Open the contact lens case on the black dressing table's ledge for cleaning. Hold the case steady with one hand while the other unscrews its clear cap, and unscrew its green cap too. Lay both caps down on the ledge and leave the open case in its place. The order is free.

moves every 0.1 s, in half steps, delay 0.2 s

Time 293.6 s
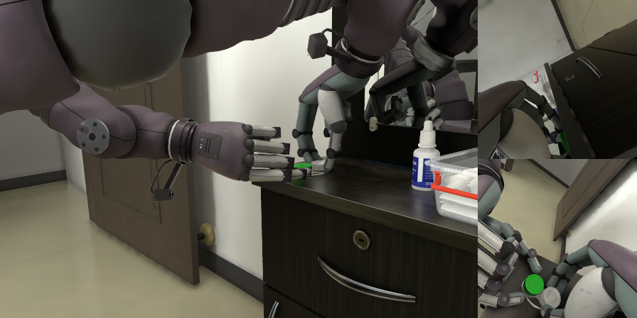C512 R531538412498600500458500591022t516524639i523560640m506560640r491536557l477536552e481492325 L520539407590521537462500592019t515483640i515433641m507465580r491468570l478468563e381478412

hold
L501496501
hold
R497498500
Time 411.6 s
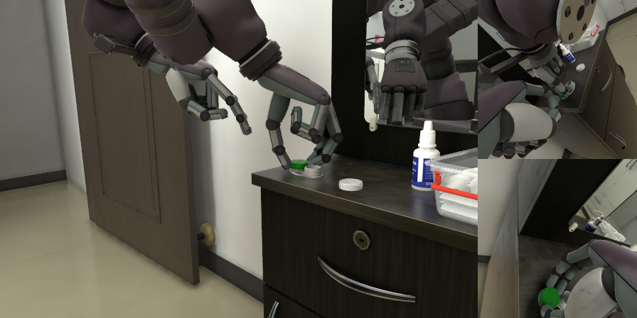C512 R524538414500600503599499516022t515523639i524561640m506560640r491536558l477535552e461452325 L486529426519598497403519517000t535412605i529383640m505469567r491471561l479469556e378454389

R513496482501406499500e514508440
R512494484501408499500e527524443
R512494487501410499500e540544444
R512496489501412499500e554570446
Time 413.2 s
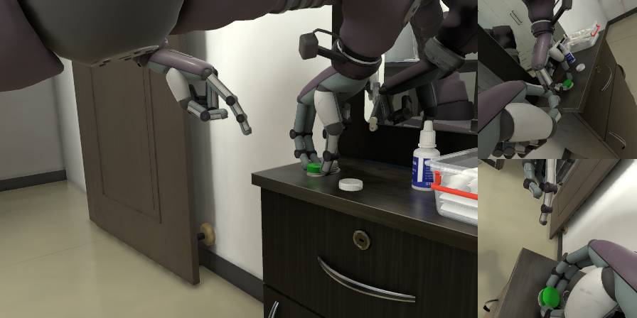C512 R529538409497600501461498592022t515523639i524561640m506560640r491536558l477535552e481488318 L486529426519598497403519517000t535412605i529383640m505469567r491471561l479469556e378454389

hold
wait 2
Rt500510498i499495498m500496498
Rt500502500i500499500m500499500
Rt500498500i500502500m500501500
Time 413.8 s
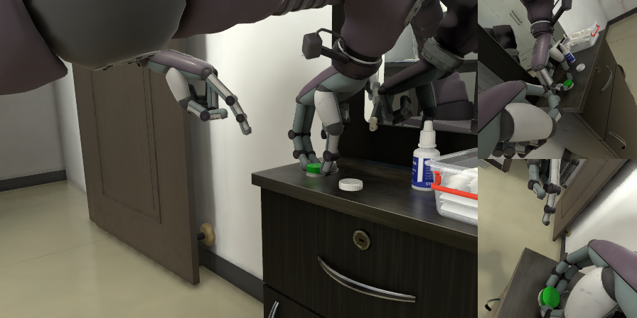C512 R529538408497600500460499591022t515523639i524561640m506560640r491536558l477535552e481488319 L486529426519598497403519517000t535412605i529383640m505469567r491471561l479469556e378454389

Rt500496500i500504500m500503500
Rt500495500i500506500m500507500r500499501l500499501
Rt500495500m500507500r500498506l501498505
Rt500497500i500502500m500504500r500496508l501497507
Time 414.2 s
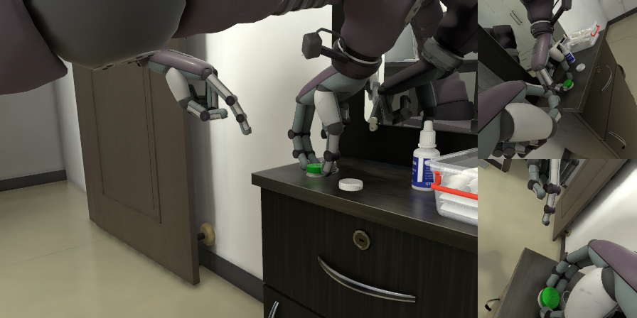C512 R529538408497600500460499592027t515521640i524563640m506562641r491536558l477535552e481488319 L486529426519598497403519517000t535412605i529383640m505469567r491471561l479469556e378454389

Rr500497508l501497507
Rr500499506l500499505
Rr500500504l500500504
hold
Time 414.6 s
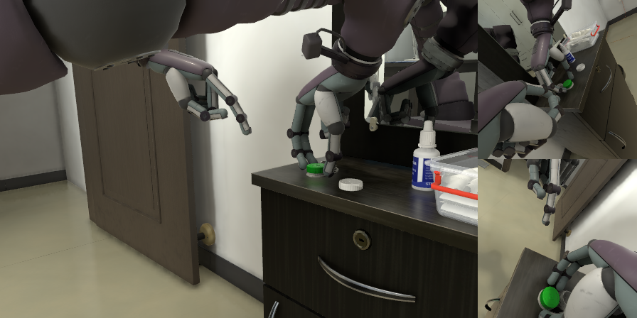C512 R529538408497600500460499592037t515516640i524568641m506568641r491532566l478532559e481488319 L486529426519598497403519517000t535412605i529383640m505469567r491471561l479469556e378454389

hold
R499494499
R497486500
R497478500500506500500
R497476500500524500500e497484473
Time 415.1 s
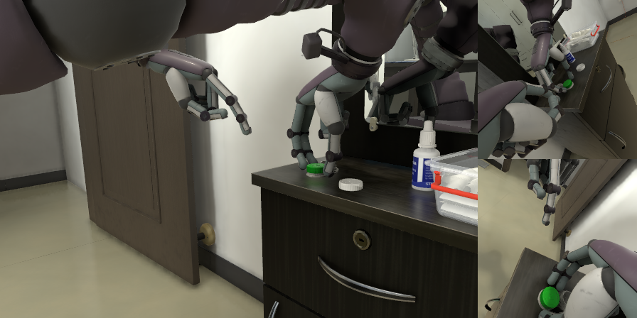C512 R529538408497600500460499592037t515516640i524567641m506568641r491532570l478532563e481488319 L486529426519598497403519517000t535412605i529383640m505469567r491471561l479469556e378454389

R499478499500548500500e493466448
R500482497500576500500e484442426
R499484499500596500500e467410427
R496484499501606499500e451384444
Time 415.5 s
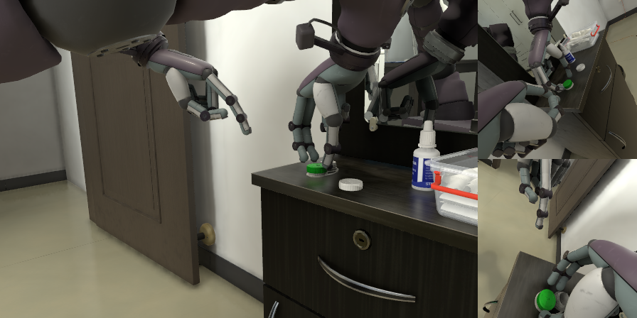C512 R530535408497600500474499597037t515516640i524567641m506568641r491532570l478532563e480483313 L486529426519598497403519517000t535412605i529383640m505469567r491471561l479469556e378454389

R496488499501608499500e436372475
R496492499503604500500e429374503
R496492499503600500500e429388528
R497492497503596500500
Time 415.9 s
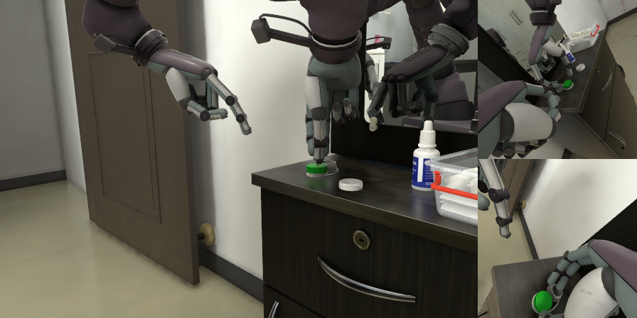C512 R530533409498600501524500597037t515516640i524567641m506568641r491532570l478532563e474469306 L486529426519598497403519517000t535412605i529383640m505469567r491471561l479469556e378454389

R497494497501596499500e436422555
R499496499501598499500
R497496500501604499500
R500498500501606496500
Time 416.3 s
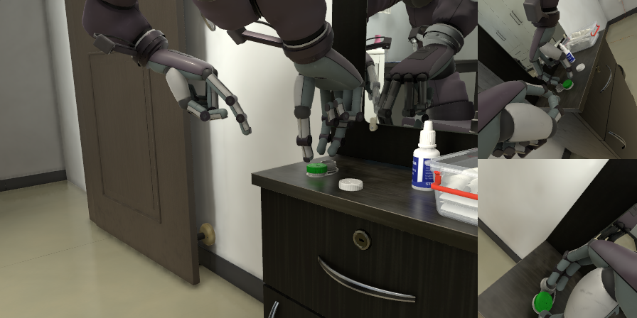C512 R529533408498600502575500566037t515516640i524567641m506568641r491532570l478532563e461450314 L486529426519598497403519517000t535412605i529383640m505469567r491471561l479469556e378454389

R499500501501604496500
R497502500500596497500
R496502502500582497500
R496502502499562499500
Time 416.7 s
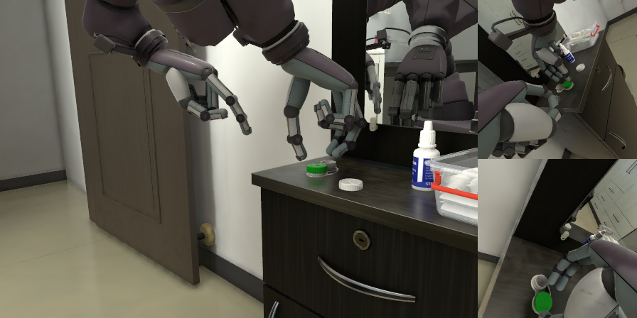C512 R529533408500600503598499521037t515516640i524567641m506568641r491532570l478532563e459449321 L486529426519598497403519517000t535412605i529383640m505469567r491471561l479469556e378454389

hold
hold
hold
R497498500500502500500
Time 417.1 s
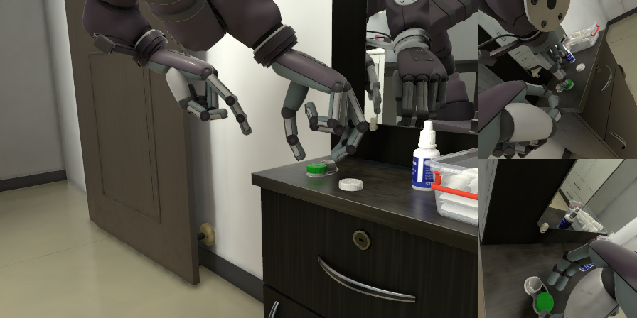C512 R529533408502600503598498483037t515516640i524567641m506568641r491532570l478532563e459451330 L486529426519598497403519517000t535412605i529383640m505469567r491471561l479469556e378454389

hold
hold
R499502499
R497508497500502500500t501505499i499498499m500498499l500500499
R497514497500506500500t500501500i499500500m501500500l500499500
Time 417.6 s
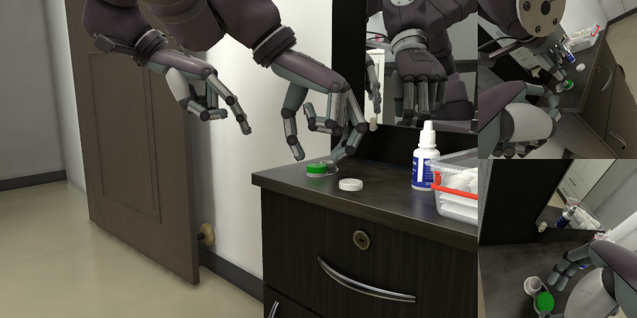C512 R529533408502600502598498480037t515516640i524567641m506568641r491532570l478532563e459452331 L486529426519598497403519517000t535412605i529383640m505469567r491471561l479469556e378454389

R497518497500508500500t500506499i499497499m500497499r500500499l500500499
R496518499500508500500t501510498i500495499m500495498r500500496l500501497
R499514499t500503500i501497500m500496500r500500501l500500501
Rt500501501i501498501m500497501
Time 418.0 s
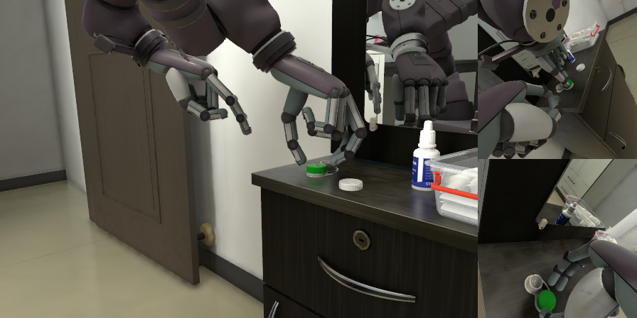C512 R529536408502600502597499477031t515520639i523566640m506566640r491532569l478532562e460453332 L486529426519598497403519517000t535412605i529383640m505469567r491471561l479469556e378454389

R499504499500502500500t500496501i500502501m500502501
Rt500504500i499499500m500500499r500500499l500500499
Rt501511498i499497499m500497499r500500496l500500497
Rt501516497i499492498m500493498
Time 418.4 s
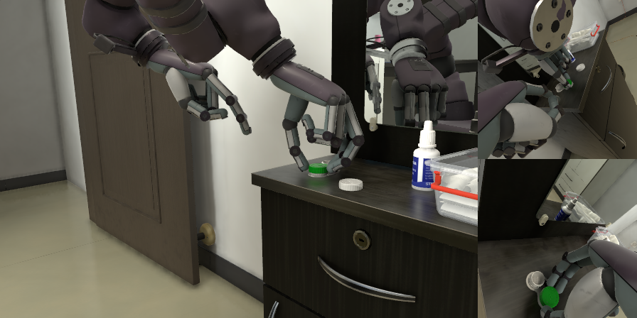C512 R529538408502600502597499476028t515522639i524564641m506564640r491532570l478531563e460453332 L486529426519598497403519517000t535412605i529383640m505469567r491471561l479469556e378454389

Rt501513497m500493498r500500496l500500497
Rt501513497i499491497m500492497r500501496l500501497
Rl500501497
Rr500501497l500501497
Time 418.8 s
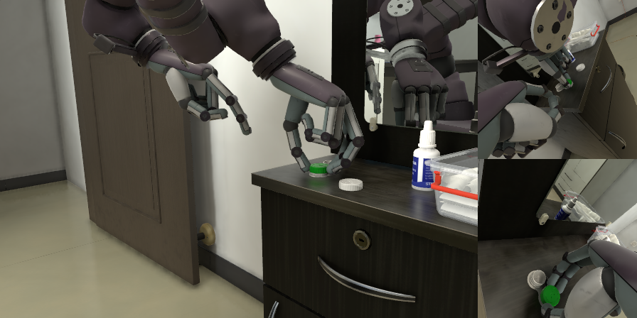C512 R529538408502600502597499475023t515525639i524564640m506563640r491532566l478531560e460453332 L486529426519598497403519517000t535412605i529383640m505469567r491471561l479469556e378454389

R497496500500498500500m500493498r500501497l500501497
R499496499500486500500
R499496499500470500500i499492498r500501497l500501497e504494471
R498498496500450500500
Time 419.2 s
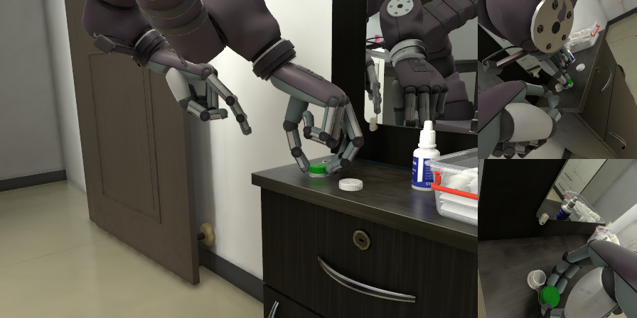C512 R529538408502600502597499475023t516525639i524563640m506562640r491534562l478533556e460453332 L486529426519598497403519517000t535412605i529383640m505469567r491471561l479469556e378454389

R500498494500436500500r500501498l499501498 L501498499
R500498494500426500500 L518500495
R500496494501422499500r500502499l499502499 L539504490
R500498494501422499500 L560510484
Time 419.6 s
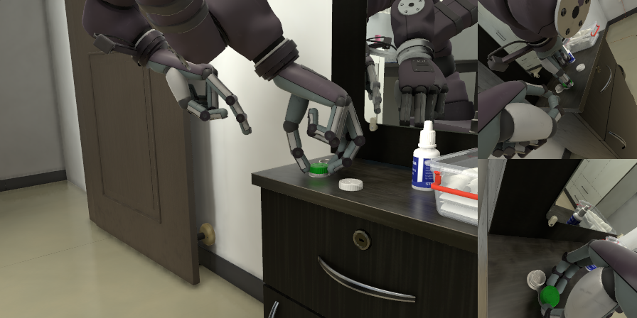C512 R529538408501600502600499498023t516525639i524563640m506562640r491535559l478534553e460451326 L486529426519598497403519517000t535412605i529383640m505469567r491471561l479469556e378454389

R500496494503422500500 L573512482
R498496496501426501500 L571516481
R501496496500432500500 L566516484
R500496497501440499500e520520469 L550518486
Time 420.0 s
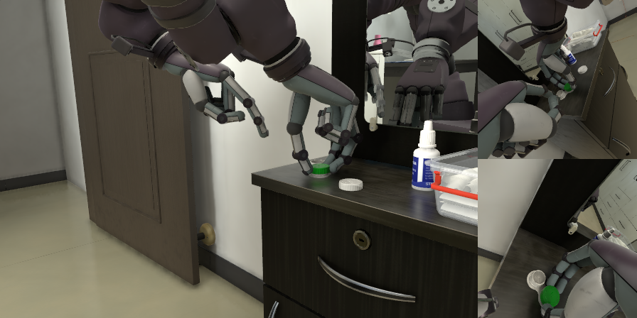C512 R529538407500600502592499540023t516525639i524563640m506562640r491537558l477536552e460449318 L494530424518598496403519517000t535412605i529383640m505469567r491471561l479469556e384461388

R500498497501452499500 L538518491
R500498497501468499500 L522514493
L513512495
R499496499500494500500
